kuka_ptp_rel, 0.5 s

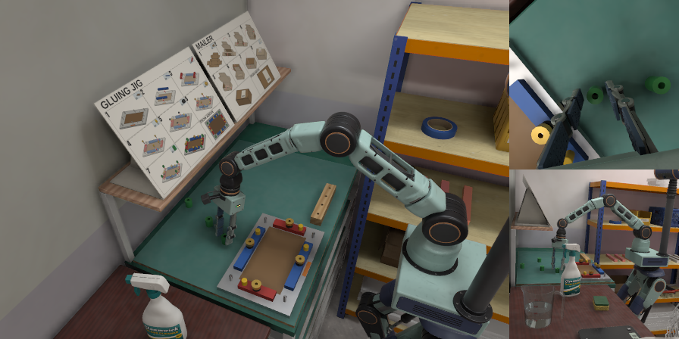R joints -3 50 1 74 13 50 110, 661 96 53, 9 19 -98, 92 -40 1, 42. Torso joints 366. Base. Camera 186 829 1010, 34 -71 -62, -91 -41 -3

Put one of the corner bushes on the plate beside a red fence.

GRIP(0.0)
